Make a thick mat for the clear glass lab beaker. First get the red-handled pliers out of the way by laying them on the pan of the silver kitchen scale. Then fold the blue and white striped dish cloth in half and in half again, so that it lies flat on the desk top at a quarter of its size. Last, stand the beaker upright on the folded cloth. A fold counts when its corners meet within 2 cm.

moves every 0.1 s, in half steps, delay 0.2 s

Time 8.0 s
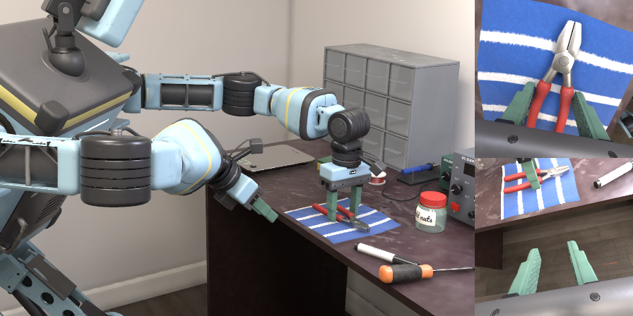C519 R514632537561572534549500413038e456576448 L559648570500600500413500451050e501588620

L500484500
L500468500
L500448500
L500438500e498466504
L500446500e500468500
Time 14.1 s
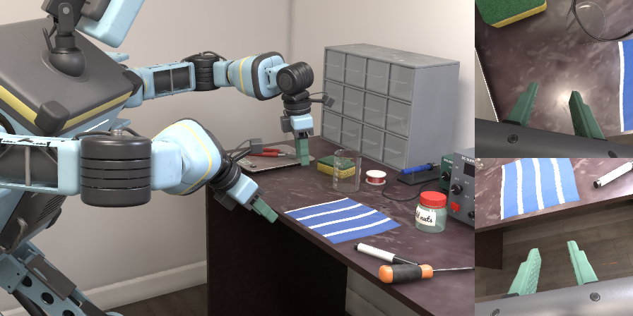C519 R514632537561572534549500413038e456576448 L544632617514599505517503401043e480584663

R509502509498500504500 L566506412502476492500e560498409
R524504523495500511500 L568504411500478491500e554498404
R541504540489500519500 L571504415500480491500e548498397
R553506555484500528500 L574506418502482492500e541500389
R552506557484500528500 L568504429501484494500e530498394
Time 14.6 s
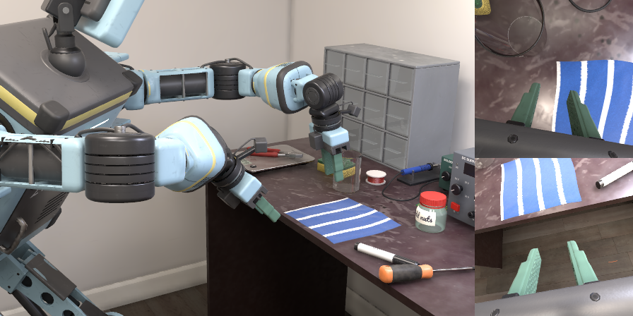C519 R517633540557576532549500413038e460574456 L561633592520598509538501407038e496585637

R541502547488500521500 L554502444501488494500
R523500529492502512500 L535500466500492496500
R510500512497502505500 L515498487
hold
R500500500
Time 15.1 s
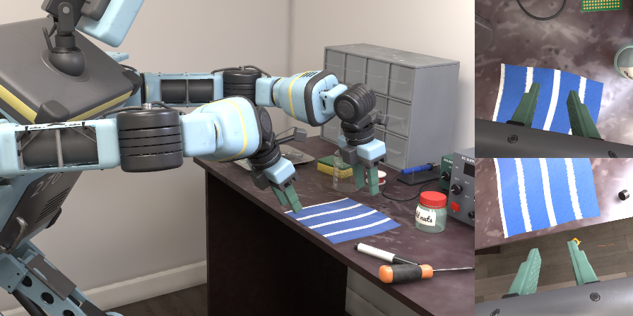C519 R528634552541588522548500412038e465574475 L575634578522597513549500413038e501584617

hold
R505502503503500495500 L502504501502500496500
R513506506505498489500 L503508504505500489500
R522512511511498483500 L506514505511500483500
R532516516515498474500 L509516509513498478500
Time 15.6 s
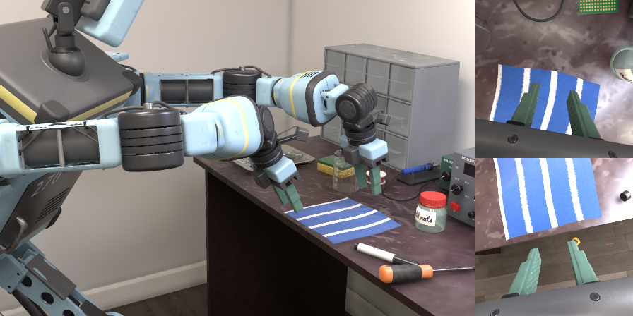C519 R529634552543587524548500412038e465574475 L575634578524596513549500413038e501585618

R536520518517498470500 L509518509515498474500
R537520520517498470500 L509520509516498472500
R535518519517498470500 L509520509516498472500
R533518519518498469500 L509516509516498472500
R524522514514498476500 L508520506511500477500
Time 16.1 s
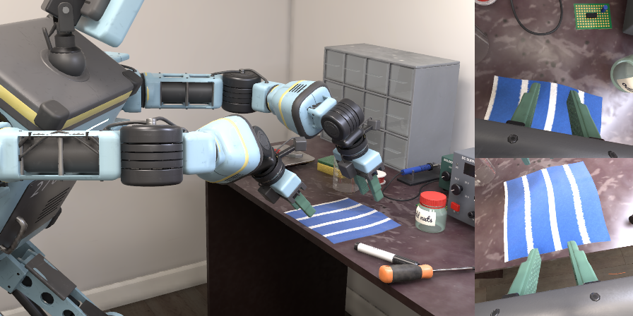C519 R537639557561571535550500413038e465583473 L577639580545586526550500413038e500588622

R515530510509498487500 L505532504506500487500e501510498
R509532504504500493500 L500536504
R504528502 L500528500
R500516500 L500518500
L500508500500500500500
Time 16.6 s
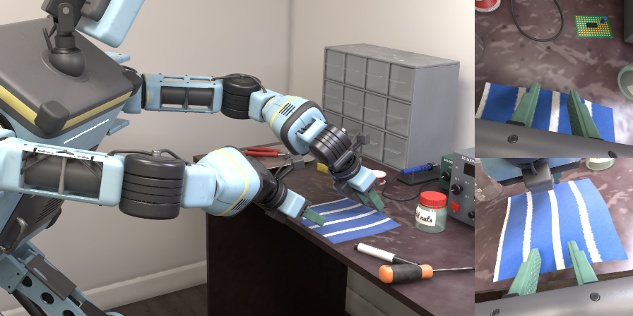C519 R542646560571557542551500414038e464594474 L579646581555577532551500414038e500591622

hold
R501506498
hold
R501506498499500502490 L500510500499500502490
R500506500499500502490 L500510500499500502490
R501506498499500502490 L500510500499500502490
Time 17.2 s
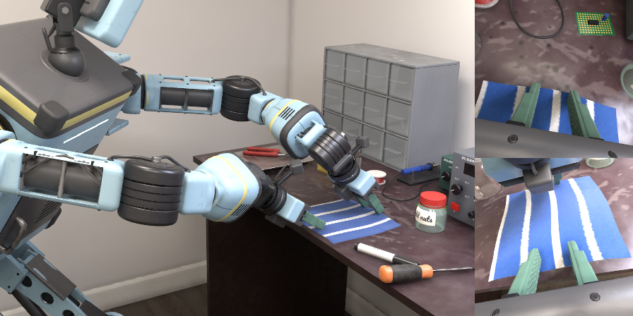C519 R542647560571557542551500414033e464595474 L579647581556576533551500414038e500591622

R501506498499500502490 L500510500499500502490
R501506498499500502490 L500510500499500502490
R501506498499500502491 L500510500501500503490
R501506498499500502493 L499510502501500503491
R501506498499500502495 L499510502499500502492
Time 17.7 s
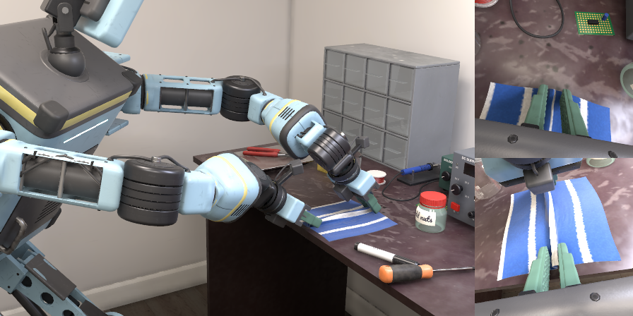C519 R542647560571557542551500414009e464595474 L579647581556576533551500414017e500591622

L501510503499500502495
hold
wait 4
R503496495497502501500 L504500497497500501500
R508478488494502499500 L509480491495500497500
R514458480493500496500 L515458483493500496500
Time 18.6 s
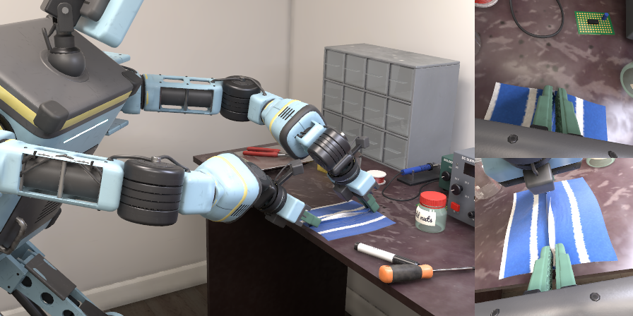C519 R542647559571557542551500414007e464594473 L579646581556576533551500414007e500591622

R516446477491500496500 L516442477489500495500
R519444471489500495500 L518444469487500494500
R524450465486500493500 L525450463483500489500
R528458456485500490500 L530456457481500489500e503484481
R531462451483500489500 L533460451478500487500e506486474
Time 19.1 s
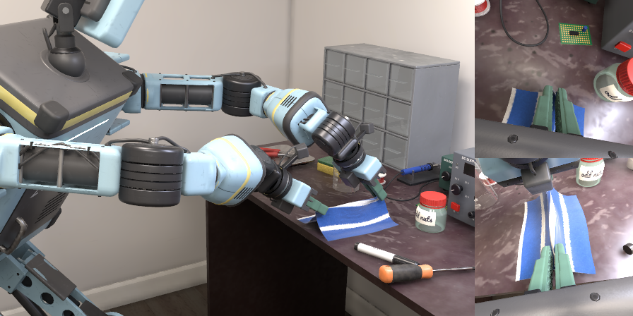C519 R546635553573557537550491414006e465583471 L583635575559576525550489414006e501587619

R529466454485500490500 L529468454479500488500
R525474463486500493500 L523476462483500489500
R516484477491500496500 L516482477488500492500
R508494488
R502500496 L502500496
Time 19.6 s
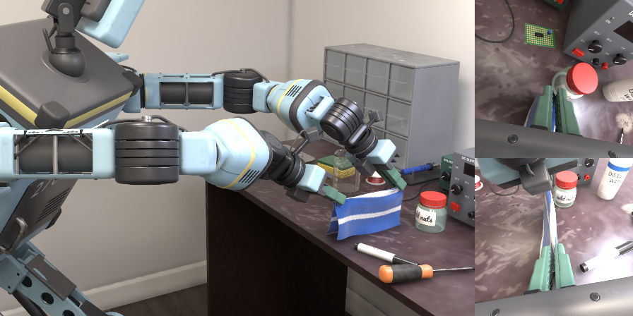C519 R553626542578556529549475417003e464576468 L590626564567573512548469418006e501585614

hold
hold
hold
hold
hold
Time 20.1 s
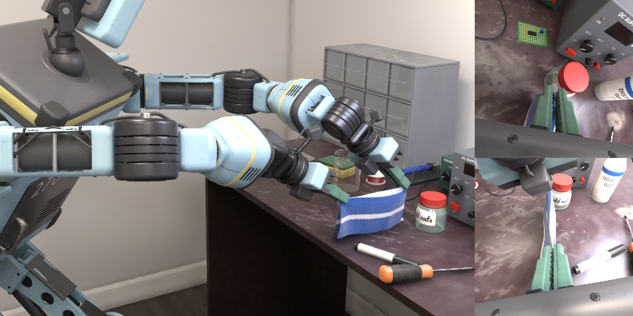C519 R554625542578556529549475417003e464576468 L590626563568572511548468418006e501585614

hold
R500500500498500499500
hold
hold
hold
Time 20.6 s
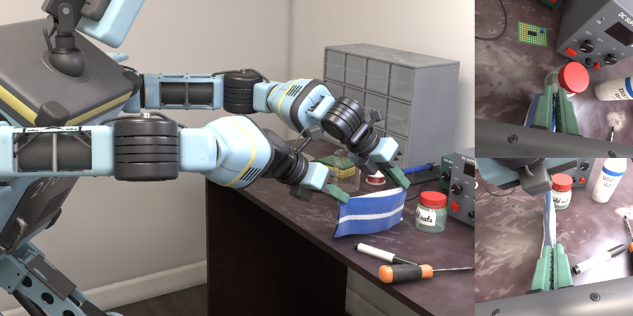C519 R554625542578556529549474417003e464576468 L590626563568572512548468418006e501585614

hold
hold
hold
hold
hold
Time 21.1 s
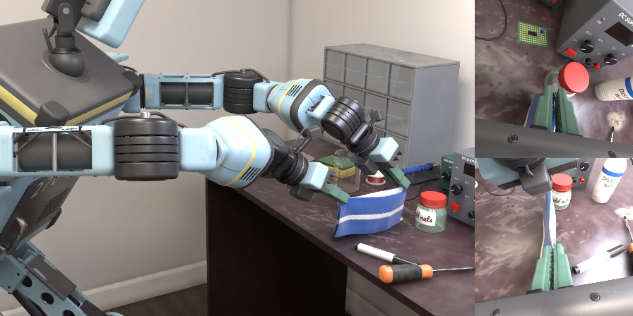C519 R554625542578556529549474417003e464576468 L590626563568572512548468418006e501585614

hold
R496504507495500497500 L496504507493500496500
R491508513488500492500 L493508514486500493500
R488512521483500489500 L489512522479500488500
R486514524481500489500 L487514522476500486500
R481520533483500489500 L481520531478500487500
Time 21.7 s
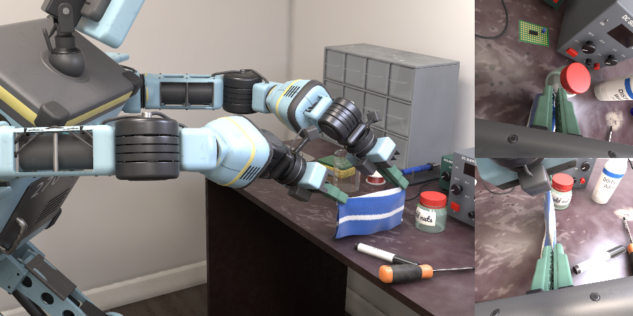C519 R553627543580554525548467419003e464576471 L589627565571570507547461421006e500588622

R475526541487500491500 L476526540482500491500
R474528543489500495500 L474528543486500493500e474516567
R475528541489500495500 L474528543488500492500e475510559
R475528541 L475528541492500494500e474514554
R475530541495500497500 L476530540495500497500e475516546
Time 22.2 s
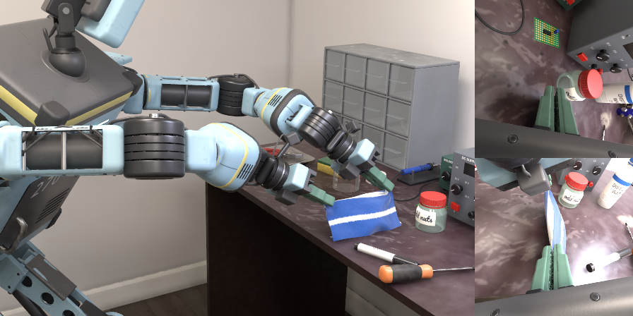C519 R547632553584551519545453424003e466579481 L584633575577563495542443429003e494593640

R479524539 L479526539e479508539
R479526534 L480526537
R481522531e499530520 L481524533
R483520530500500500518e497536514 L484522528500500500517
R489512517e498526508 L490512515
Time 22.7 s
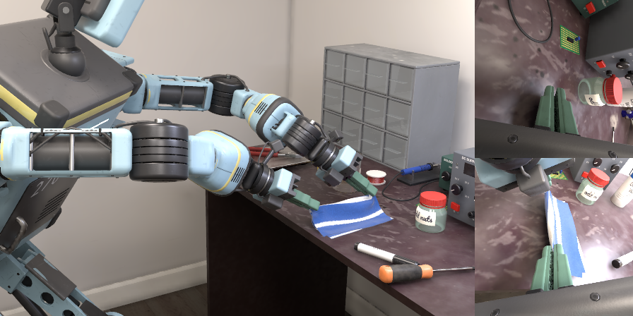C519 R541640563585550517544450426003e466585489 L578640585579561493540440431003e488595651

hold
hold
hold
hold
R490492515e499508506 L491488518
R479480525e498510504 L482474531
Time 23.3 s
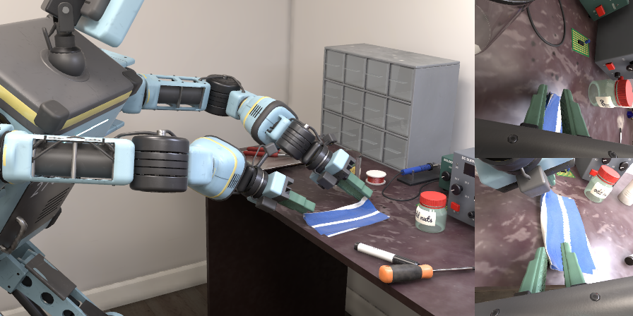C519 R539642566585550517544450426021e466589490 L576642588579561493541440431020e487596652

R461466507e502484487 L483446525
R449458477e502462459 L487430509500502500500
R440452450 L490442493506512505500
R434452439502500501500 L490474488513524509503
R434456430504502506500 L491490487515530510500
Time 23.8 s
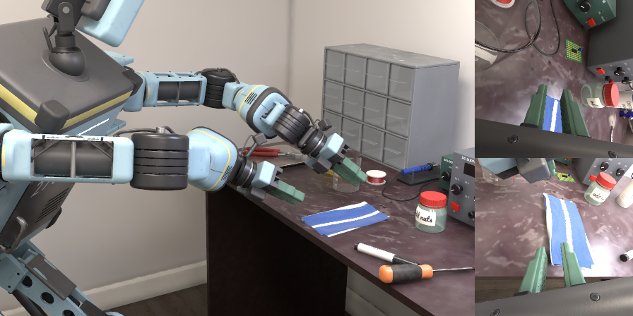C519 R530634566585550517544450426021e466584483 L572630592579561492539440430020e484590658

R431464422505504513505 L492496489517534511500
R431472419507504521500 L493496488517534511500
R431478417509504527507 L490498488519534511500
R432482416510506529500 L490498488519534511500
R431484413510506529504 L490498488516534512504
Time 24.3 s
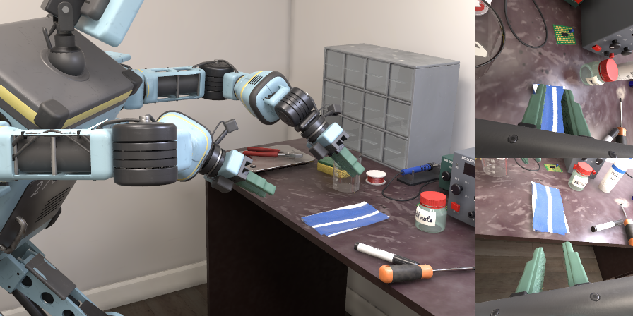C519 R512624546579558518548458423028e461575459 L570628589568571481522455413023e484586658

R431482413510506529500 L488498488516534512500
R432482416510506529503 L488498488517534511504
R430482416510506529500 L488498488519534511500
R430482416510504529503 L488498488519532511500
R430482415510506529500 L488498488517534511500e514484480
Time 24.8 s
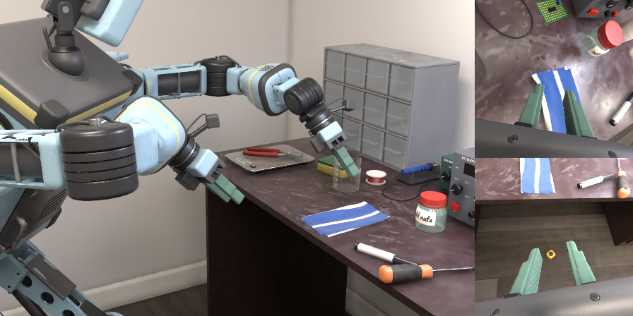C519 R493619524563575521552479417035e447570435 L567628586553581474497471404028e486584656

R432482420508506529500 L487500489517534511503
R445484435508504524500 L489498490517534511500
R460488454507502517500 L489498490517532511500
R479494474504502511500 L487500489519532511500
R493498492500500504503 L487500489519534511503
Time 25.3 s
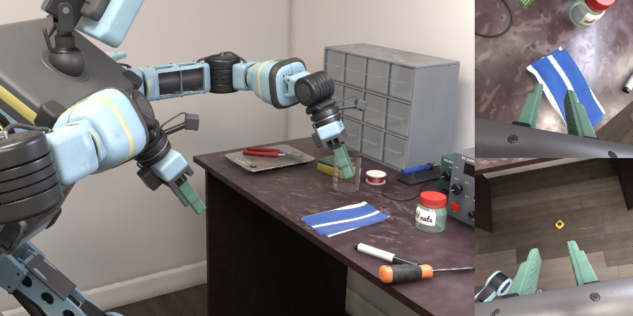C519 R477615505546585525551498414038e427569417 L564627582536590474469485406031e490581650

L489500490517534511500
L488498492517532511500
L488498492519532511500
L488498492518534513500
L488498492516534512500
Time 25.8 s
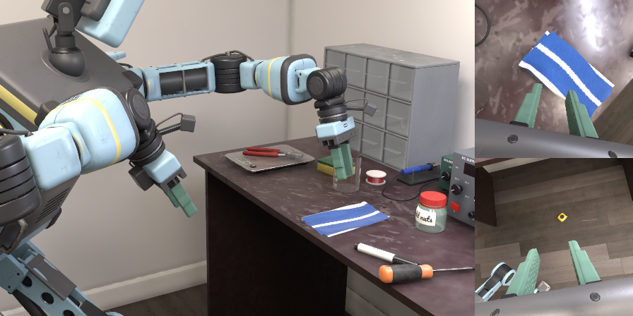C519 R475614503543587526551500414041e426569416 L560627580519596481443495418034e494579641

L488496492517532511504e514486462
L490496493517532511500e512486461
L490496493517532511500e514486458
L492498494515526510500
L493498496511518505500
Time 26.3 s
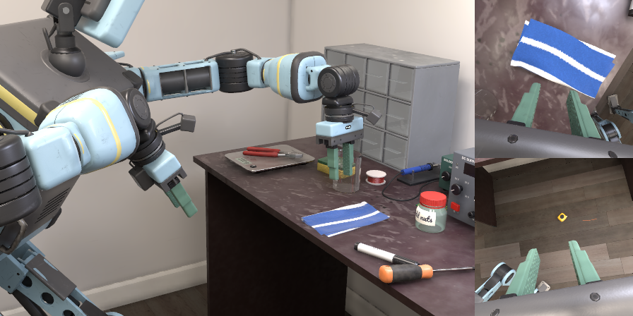C519 R475614503543587525551500414041e426569416 L557626578504600493421499439038e498576631

L496500498505510503500
hold
hold
hold
L507522486500502500500
